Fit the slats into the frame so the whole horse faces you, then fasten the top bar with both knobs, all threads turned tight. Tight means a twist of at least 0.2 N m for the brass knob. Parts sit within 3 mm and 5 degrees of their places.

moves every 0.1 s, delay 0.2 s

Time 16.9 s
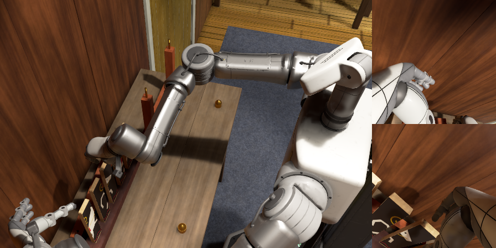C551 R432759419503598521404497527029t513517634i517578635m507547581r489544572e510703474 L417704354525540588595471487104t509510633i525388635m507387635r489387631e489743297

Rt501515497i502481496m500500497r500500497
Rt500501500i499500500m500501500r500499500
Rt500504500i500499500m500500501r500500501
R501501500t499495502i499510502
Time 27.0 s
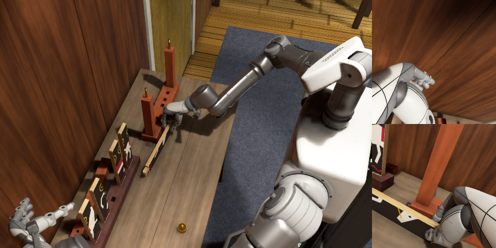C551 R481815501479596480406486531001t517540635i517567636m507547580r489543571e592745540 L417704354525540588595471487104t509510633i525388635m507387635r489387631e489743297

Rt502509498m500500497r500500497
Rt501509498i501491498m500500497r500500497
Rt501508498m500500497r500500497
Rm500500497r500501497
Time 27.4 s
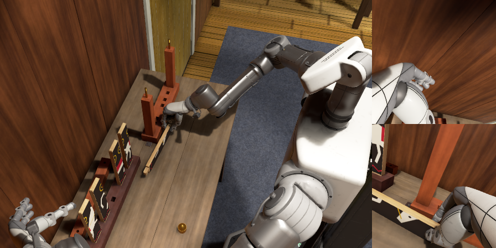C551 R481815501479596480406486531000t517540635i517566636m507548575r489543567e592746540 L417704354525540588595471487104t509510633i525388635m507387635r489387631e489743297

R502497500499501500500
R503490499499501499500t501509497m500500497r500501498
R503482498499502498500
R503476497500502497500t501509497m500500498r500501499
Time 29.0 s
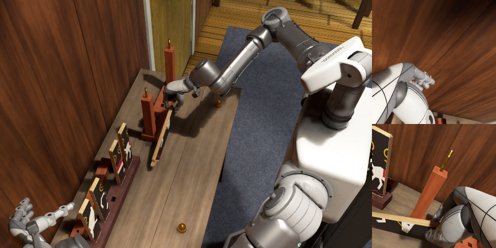C551 R485779498491599487406496534001t517540635i517565636m507548570r489545562e586719548 L417704354525540588595471487104t509510633i525388635m507387635r489387631e489743297

R502471501504498498500
R502471502504499499500
R501472504504499499500
R501472505503499499500
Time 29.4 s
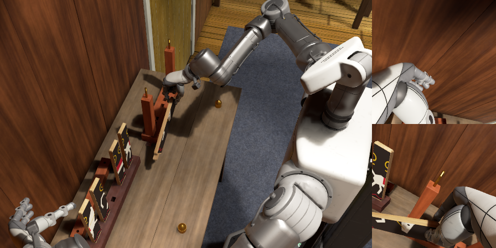C551 R486767498494600492405497532001t517540635i517565636m507548570r489545562e583710549 L417704354525540588595471487104t509510633i525388635m507387635r489387631e489743297

R502475505502499499500
R502481504502499499500e499480501
R502488503
R501495501
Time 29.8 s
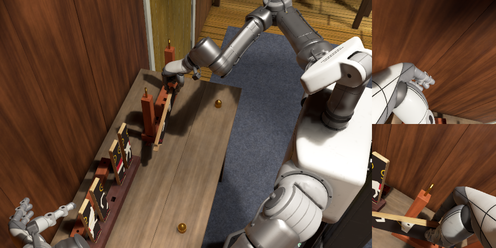C551 R486756500495600497405496531001t517540635i517565636m507548570r489545562e583702550 L417704354525540588595471487104t509510633i525388635m507387635r489387631e489743297

hold
hold
hold
hold
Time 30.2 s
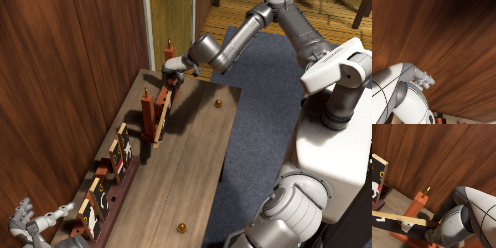C551 R486754500496600498405497530001t517540635i517565636m507548570r489545562e583698550 L417704354525540588595471487104t509510633i525388635m507387635r489387631e489743297

R502500507
R504500514499499500500t501507498i501493498
R505499521t501506498i501494498m500500501r500500501
R506499524499499501500i501495499m500500502r500500502
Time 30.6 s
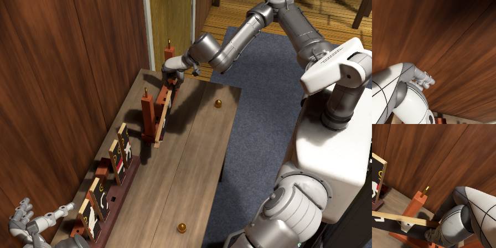C551 R486754502496600498405497530001t517540635i517565636m507548570r489545562e584698550 L417704354525540588595471487104t509510633i525388635m507387635r489387631e489743297

R505499526499499501500t501506499m500500503
R506500525498498501500t501505499r500499502
R505499526m499500502r500499502
R506499526499499501500
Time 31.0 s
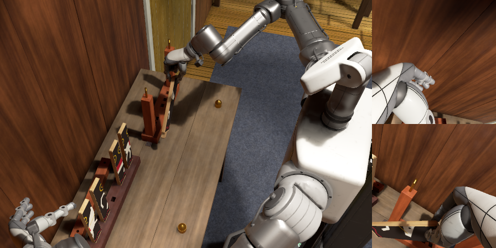C551 R488753512495600496404497528001t517540635i517566636m507548572r489545564e592696551 L417703354525540588595471487104t509510633i525388635m507387635r489387631e489743297

R506499526499499501500m500499502r500500501
R506499525499499500500r500500501
R505499525499498500500
R505499525499498501500e509489499
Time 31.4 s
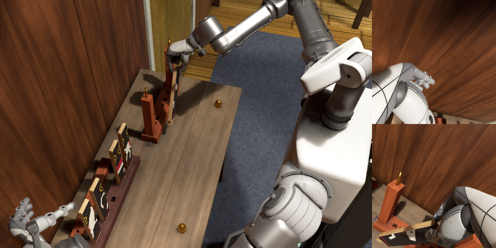C551 R490753523494600494404496527001t517540635i517566636m507547574r489544566e600693552 L417704354525540588595471487104t509510633i525388635m507387635r489387631e489743297

R505499525499499501500
R505499524499499501500
R505500520
R504500516499500500500
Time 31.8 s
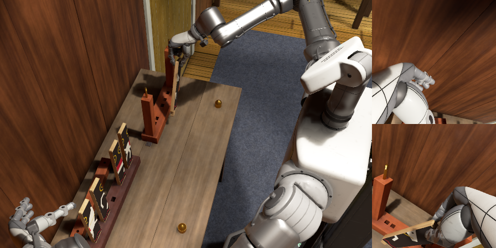C551 R491752534494600492403496524000t517540635i517566636m507547575r489544567e605689552 L417704354525540588595471487104t509510633i525388635m507387635r489387631e489743297

R503500508499500500500
hold
hold
hold
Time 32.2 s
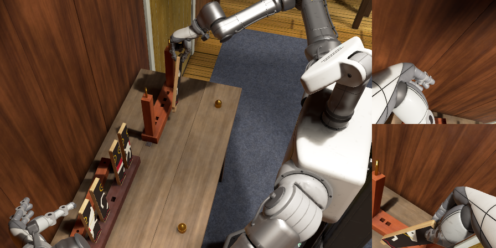C551 R492752539494599490403496524000t517540635i517566636m507547575r489544567e607687551 L417704354525540588595471487104t509510633i525388635m507387635r489387631e489743297

hold
hold
R501501499
hold
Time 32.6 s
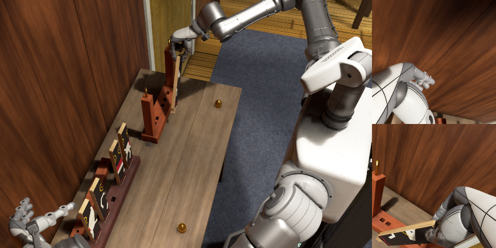C551 R492752539494599491403496524000t517540635i517566636m507547575r489544567e607687551 L417704354525540588595471487104t509510633i525388635m507387635r489387631e489743297

hold
hold
R498498501502500499500t503514495i502486495r500500501
R494495503505500499500t504528488i505472488m500501499r500500499
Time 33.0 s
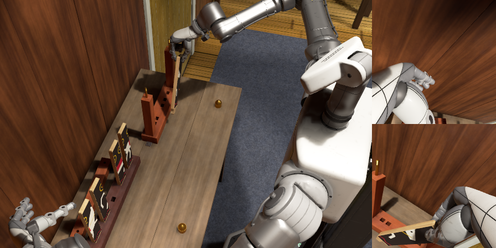C551 R492752539494599491403496524000t517540635i517566636m507547575r489544567e607688552 L417704354525540588595471487104t509510633i525388635m507387635r489387631e489743297

R489496506508500498500t506540478i508460478m500501497r500501497
R486498508511500497500t506541477i509459477m500500497
R483499510514500496500t506541477i509459476m500500497r500501497
R481499512516500496500t506540478m500500497r500501497
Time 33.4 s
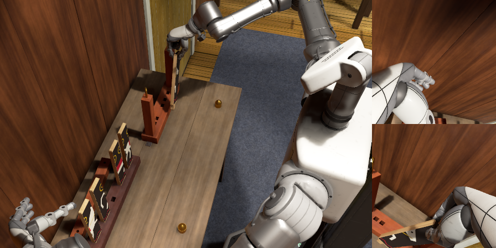C551 R489751541497600499403497523000t517542634i517565636m507548573r489545565e604688552 L417703354525540588595471487104t509510633i525388635m507387635r489387631e489743297

R481499511515500496500t506539478m500500497
R484500509513500497500t506540478m500501497r500501498
R488501507510500498500t506540478
R493503505507500498500t506540478
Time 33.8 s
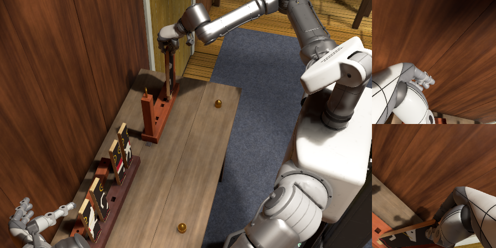C551 R481750547503598520403498523000t517542634i517565636m507548569r489546561e593691551 L417704354525540588595471487104t509510633i525388635m507387635r489387631e489743297

R496505503504500499500t506540478
R499506502502500500500t506540478
R500505500t506540478
R501502499t506540478
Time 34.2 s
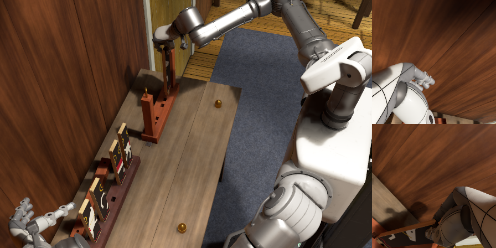C551 R478751549505596528403498523000t517542634i517565636m507549568r489547561e587693550 L417704354525540588595471487104t509510633i525388635m507387635r489387631e489743297

Rt506540478
Rt506540478
Rt506540478
Rt505540478
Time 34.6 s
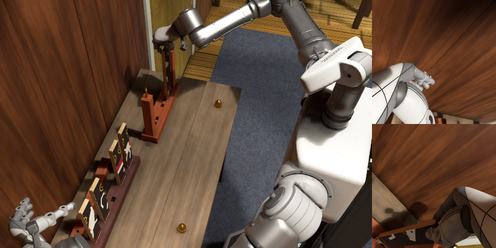C551 R477752549505596528403498523000t517542634i517565636m507549568r489547561e586693550 L417704354525540588595471487104t509510633i525388635m507387635r489387631e489743297

Rt505540478
R501500500t505540478
Rt505540478
Rt505540478
Rt505539478
R502500500t505539478i509458476
R502501501501499500500t505540478
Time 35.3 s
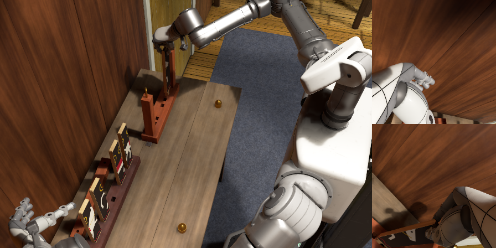C551 R477752549505596528403498523000t517542634i517565636m507549568r489547561e586693550 L417704354525540588595471487104t509510633i525388635m507387635r489387631e489743297

R503503502503499500500t505539478
R503504503504499501500t505539478
R503505503504499501500t505539478
R503505503503499500500t505539478
R502505502502499500500t505539478
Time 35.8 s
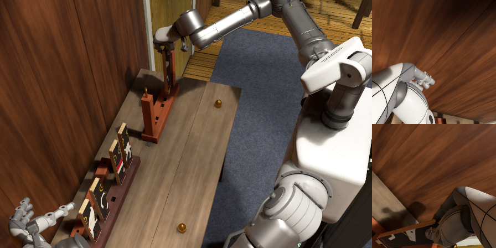C551 R478753550504595532402497521000t517542634i517565636m507549568r489547561e587694550 L417704354525540588595471487104t509510633i525388635m507387635r489387631e489743297

R502506501t505539478
R502507500t505539478
R502506499501500500500t505539478
R501506499t505539478
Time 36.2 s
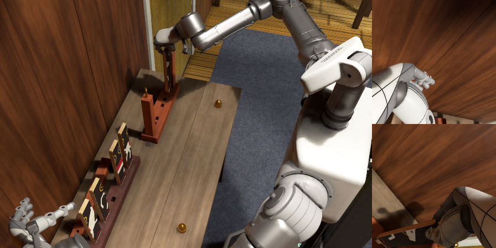C551 R478755551503594535402496520000t517542634i517565636m507549568r489547561e588695551 L417704354525540588595471487104t509510633i525388635m507387635r489387631e489743297

R501506500t505539478i509458475
R501506500t505539478e496499499
R501506500t505539478
R501506500t505539478
